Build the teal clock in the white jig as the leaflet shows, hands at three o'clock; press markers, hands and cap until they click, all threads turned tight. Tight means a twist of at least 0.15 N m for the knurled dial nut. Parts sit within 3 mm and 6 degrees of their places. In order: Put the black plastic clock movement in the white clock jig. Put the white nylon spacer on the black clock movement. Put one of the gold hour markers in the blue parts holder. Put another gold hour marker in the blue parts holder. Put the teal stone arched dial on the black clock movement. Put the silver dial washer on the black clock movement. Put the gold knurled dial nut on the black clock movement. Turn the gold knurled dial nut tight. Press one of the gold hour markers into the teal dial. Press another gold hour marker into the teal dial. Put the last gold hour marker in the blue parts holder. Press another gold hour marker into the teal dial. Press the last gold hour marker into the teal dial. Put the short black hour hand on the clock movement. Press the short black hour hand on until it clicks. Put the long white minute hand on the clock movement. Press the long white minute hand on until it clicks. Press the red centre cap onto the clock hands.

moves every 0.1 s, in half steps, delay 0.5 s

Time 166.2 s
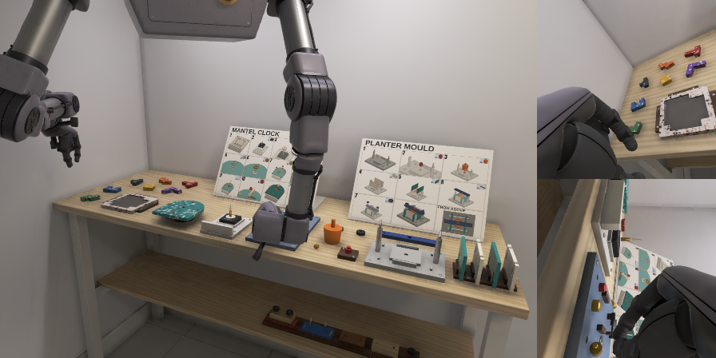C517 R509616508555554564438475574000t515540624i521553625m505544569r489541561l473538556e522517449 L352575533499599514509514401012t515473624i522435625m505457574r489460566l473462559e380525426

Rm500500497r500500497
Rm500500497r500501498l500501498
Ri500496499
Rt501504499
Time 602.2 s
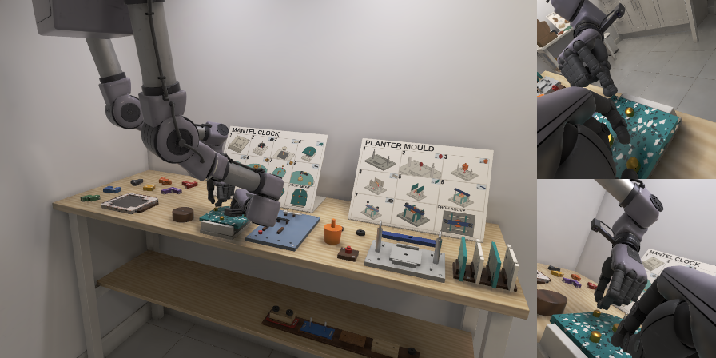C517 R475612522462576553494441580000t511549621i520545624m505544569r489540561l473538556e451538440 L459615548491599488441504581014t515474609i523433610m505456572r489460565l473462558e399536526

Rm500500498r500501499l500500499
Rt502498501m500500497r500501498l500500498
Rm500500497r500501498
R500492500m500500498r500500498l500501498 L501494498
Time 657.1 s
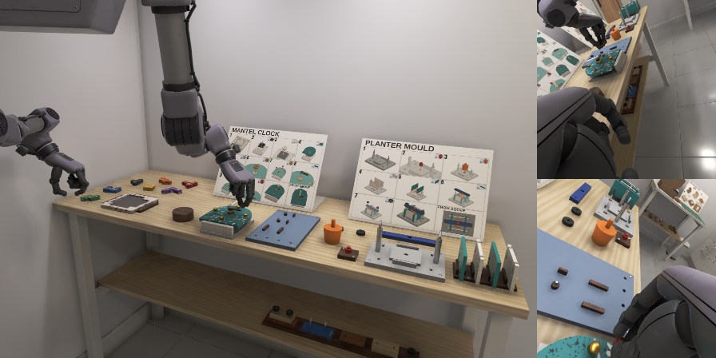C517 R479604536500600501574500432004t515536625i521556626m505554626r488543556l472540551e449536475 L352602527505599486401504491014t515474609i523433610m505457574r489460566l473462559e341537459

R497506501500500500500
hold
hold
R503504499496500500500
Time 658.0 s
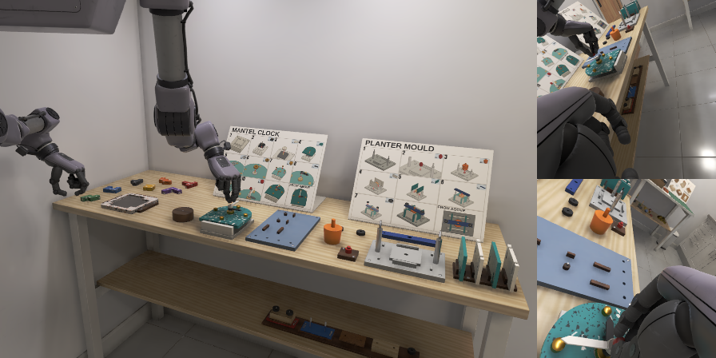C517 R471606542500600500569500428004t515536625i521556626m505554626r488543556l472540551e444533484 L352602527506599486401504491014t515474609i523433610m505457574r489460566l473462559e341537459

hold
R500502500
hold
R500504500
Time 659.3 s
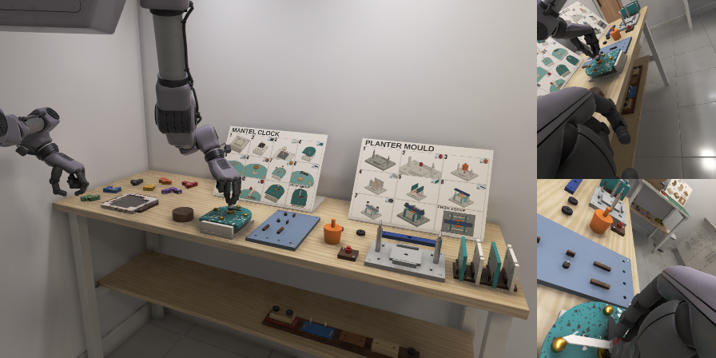C517 R472608542501600498569498428004t514536625i521556626m505555626r488543556l472540551e444533486 L352602527506599486401504491014t515474609i523433610m505457574r489460566l473462559e341537459

Rt507537480i499482491m500477486r500501499l500500499
Rt507533480i499483491m500479487
hold
hold
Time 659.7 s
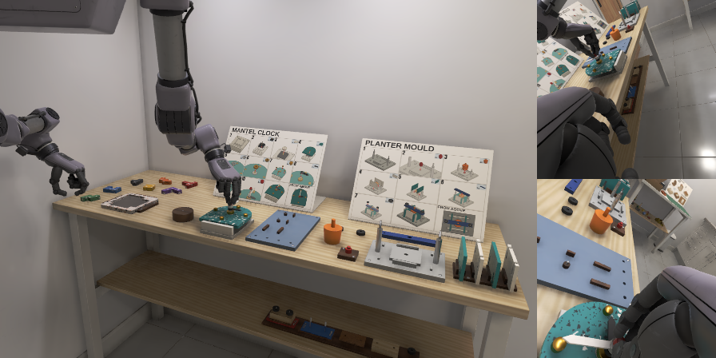C517 R472607542501600498569498428000t513538624i521553624m505555626r488542557l472540552e444533486 L352602527506599486401504491014t515474609i523433610m505457574r489460566l473462559e341537459

R499506497
R498510496
R497512493
R493516491
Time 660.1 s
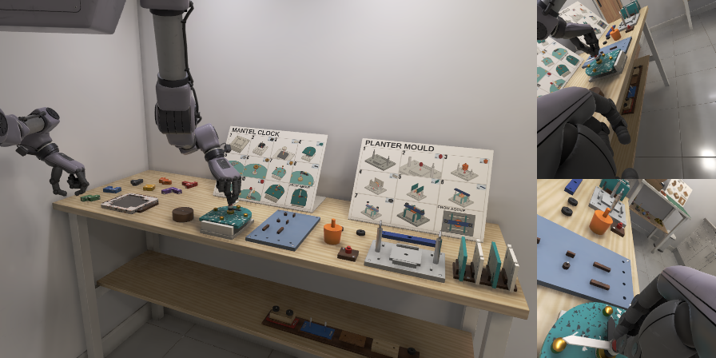C517 R472607542501600497569498428000t513544622i521552624m505555626r488543556l472540551e444533486 L352602527506599486401504491014t515474609i523433610m505457574r489460566l473462559e341537459

R493518489
R493522489
R491522488
hold
hold
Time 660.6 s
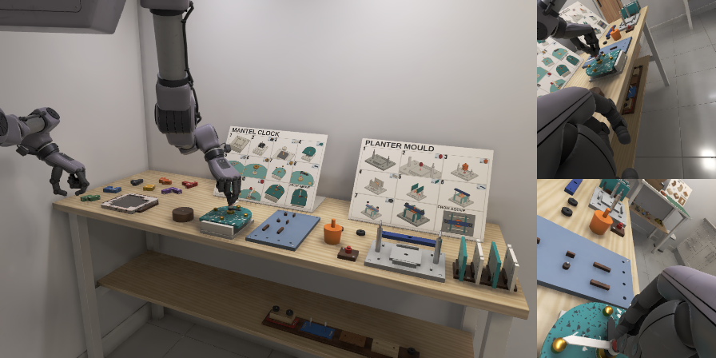C517 R472607542501600498569498428000t513545622i521552624m505555626r488543556l472540551e444533486 L352602527506599486401504491014t515474609i523433610m505457574r489460566l473462559e341537459

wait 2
R497512493
R501504498t507532482m500479487
R501502498t505522489i499490495m500487491r500499502l500500502
Rt503500499i500504500m500501497r500499505l501498505
Rt502484502i501513501m500510499r500497507l501498506
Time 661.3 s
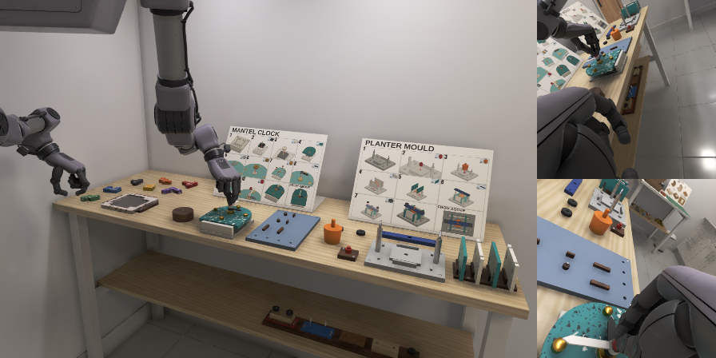C517 R472607542502600498569497428000t513545622i521552624m505555626r488543556l472540551e444533485 L352602528506599486401504491014t515474609i523433610m505457574r489460566l473462559e341537459

Rt502481502i501514501m500511499r500498507l500499505
R500502500t501480503m500511501r500499505l500500504
Rt500490501i500504500m500504500r500500503l500500503
Rt500498500
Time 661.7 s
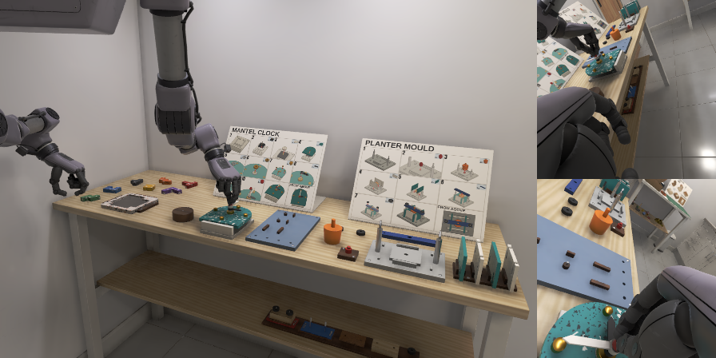C517 R472607542501600498569498428000t513545622i521553624m505556626r488542558l472539553e444533486 L352602527506599486401504491014t515474609i523433610m505457574r489460566l473462559e341537459

Rt500502500
hold
hold
R500486500t500501500 L495488490t500504500i500497500
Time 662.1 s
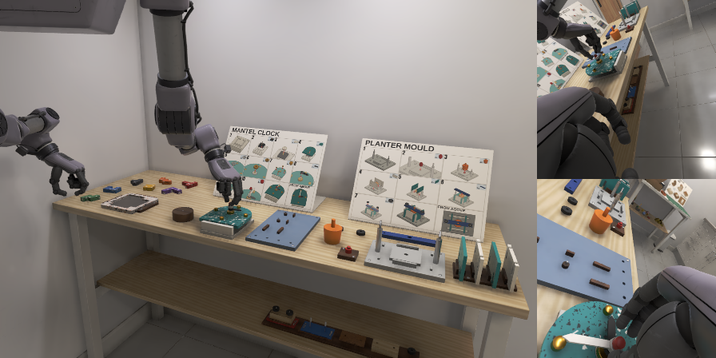C517 R472608542501600498569498428028t515525624i522567625m505567625r489540566l473538559e444533486 L352602527506599486401504491014t515474609i523433610m505457574r489460566l473462559e341537459

R500470500t500498500i500502500m500502500 L487474476t500507500i501493500
R500454500t500494500i501506500m500506500 L479462462t500511501i501490500
R500444500t500491500i501509500m500509500 L476452455t500509501i501491501
R500448500t500489500i501511500m500511500 L475448452
R500458500 L475450452i500498501
R500476500t500496500 L479460462
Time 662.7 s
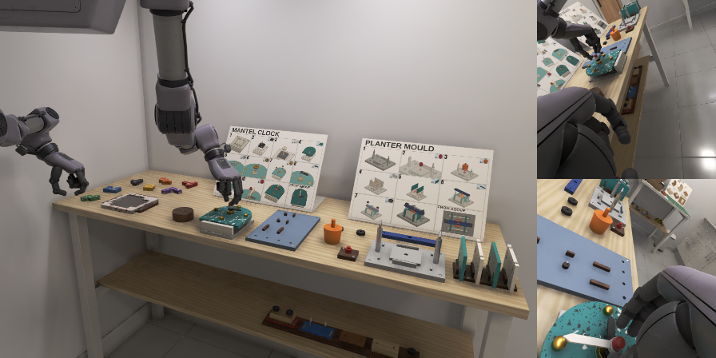C517 R472605542501600498569498428025t515527624i522567625m505567625r489540566l473538560e444533485 L351600526506599486401504491016t515475609i523432610m505457574r489460566l473462559e340538456

L484472472
L493486484
hold
L500500500
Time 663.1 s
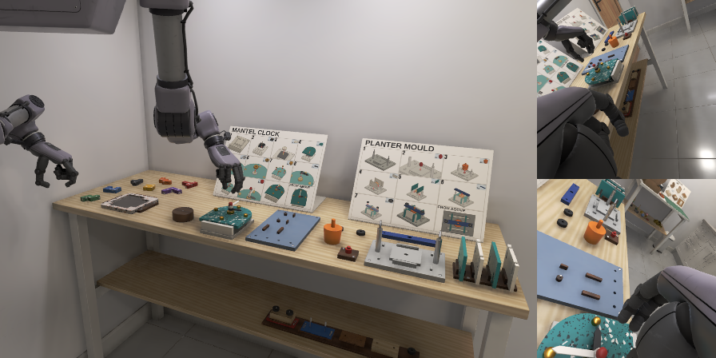C517 R472594542501600498569498428045t515517625i523577625m505577625r489540566l473538560e444534482 L346589516505599487401504490031t515485610i524422611m505457574r489460566l473462559e335539445

hold
hold
hold
hold
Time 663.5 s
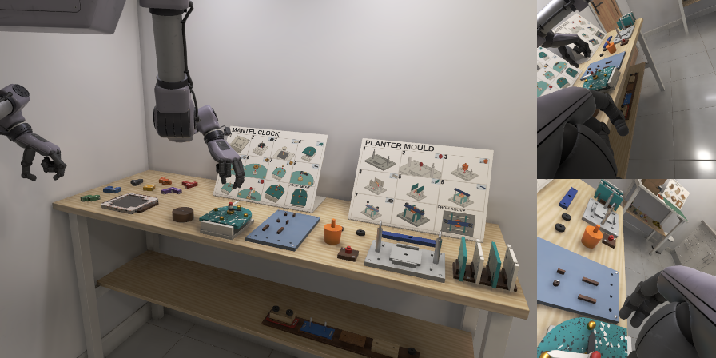C517 R472593542501600498569498428050t515514625i523579625m505580625r489540566l473538560e444534482 L343584511505599486401504490031t515486610i524422611m505457574r489460566l473462559e332538441

hold
hold
hold
hold
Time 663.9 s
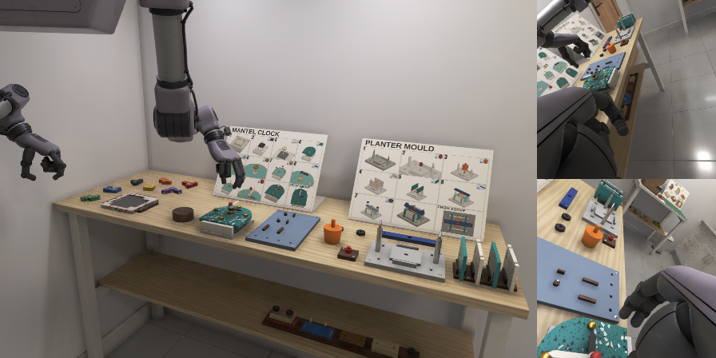C517 R472593542501600498569498428050t515514625i523579625m505580625r489540566l473538560e444534482 L343584511506599486401504491031t515486610i524422611m505457574r489460566l473462559e332538441

hold
hold
hold
hold
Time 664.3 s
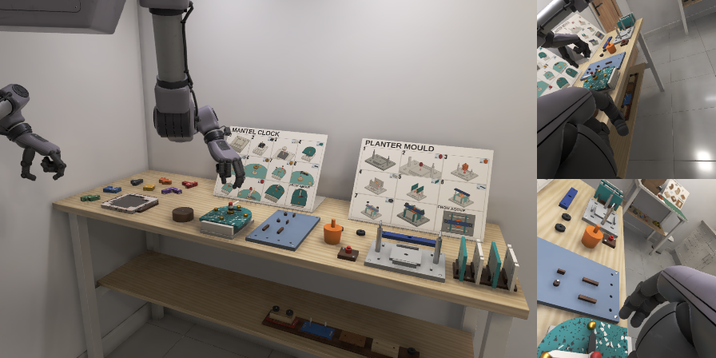C517 R472593542501600498569498428050t515514625i523579625m505580625r489540566l473538560e444534482 L343584511506599486401504491031t515486610i524422611m505457574r489460566l473462559e332538441

hold
hold
hold
hold
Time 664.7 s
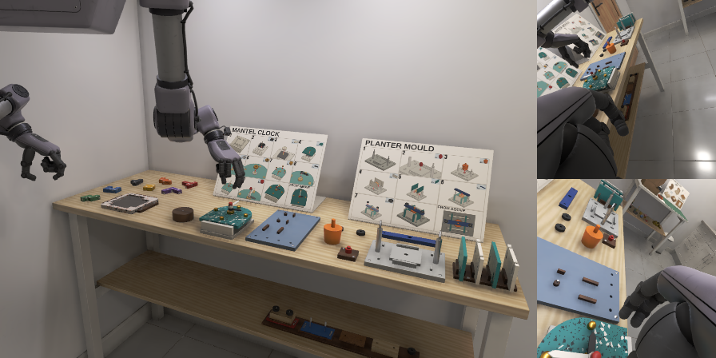C517 R472593542501600498569498428050t515514625i523579625m505580625r489540566l473538560e444534482 L343584511506599486401504491031t515486610i524422611m505457574r489460566l473462559e332538441

done
